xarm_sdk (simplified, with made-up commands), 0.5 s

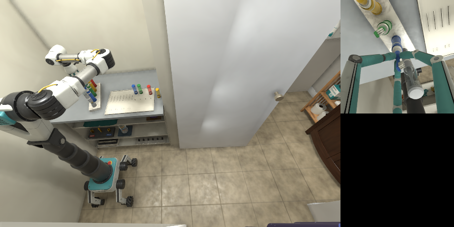R 503 -20 207, -3 -3 -100, -73 -68 4, 8, tips 0 -9 199, 10 6 199, -8 6 199. Base. Camera -407 -776 998, 59 7 -81, -2 -100 -9
arm.set_servo_cartesian([503.0, -20.3, 207.1, 177.9, -0.1, -47.0])
arm.set_gripper_position(38)
arm.move_thumb(0.0, -9.4, 198.8)
arm.move_index(10.1, 6.0, 199.2)
arm.move_middle(-7.9, 5.5, 199.0)
base.move(0.0, 0.0, 0.0)

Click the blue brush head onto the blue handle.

arm.set_servo_cartesian([501.5, -21.5, 183.1, 178.0, 0.0, -47.1])
arm.set_gripper_position(44)
arm.move_thumb(0.0, 4.7, 193.7)
arm.move_index(-10.4, -6.1, 189.4)
arm.move_middle(13.7, -6.4, 188.3)
base.move(-0.1, 0.0, 0.0)
